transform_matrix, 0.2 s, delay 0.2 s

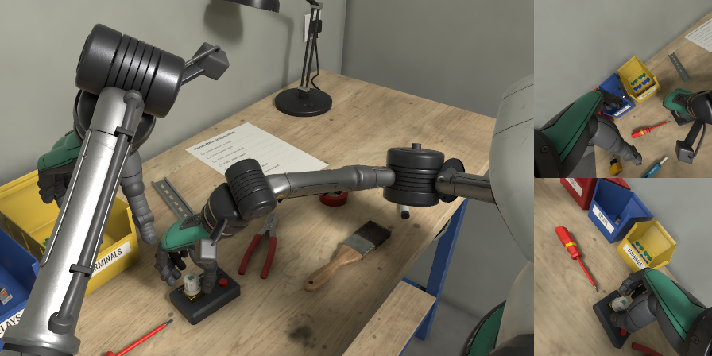R 528 86 62, 0 0 -100, 94 34 0, 44, tips 15 17 124, 21 76 125, 4 76 126, -12 75 122, -28 78 110. L 492 200 294, 0 0 -100, -100 0 0, 96, tips 15 12 123, 21 -106 124, 4 -106 125, -13 -107 122, -28 -104 102. Camera 95 410 626, 53 -63 -57, -77 -63 -1
right matrix: -0.336 0.942 0.001 0.528 0.942 0.336 0.000 0.086 -0.001 0.001 -1.000 0.062; gripper: 0.044; thumb: 0.015 0.017 0.124; index: 0.021 0.076 0.125; middle: 0.004 0.076 0.126; ring: -0.012 0.075 0.122; little: -0.028 0.078 0.110
left matrix: 0.000 -1.000 -0.001 0.492 -1.000 0.000 0.000 0.200 0.000 0.001 -1.000 0.294; gripper: 0.096; thumb: 0.015 0.012 0.123; index: 0.021 -0.106 0.124; middle: 0.004 -0.106 0.125; ring: -0.013 -0.107 0.122; little: -0.028 -0.104 0.102

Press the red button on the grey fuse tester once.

right matrix: -0.336 0.942 0.001 0.528 0.942 0.336 0.000 0.085 -0.001 0.001 -1.000 0.075; gripper: 0.045; ring: -0.012 0.077 0.122; little: -0.027 0.079 0.109
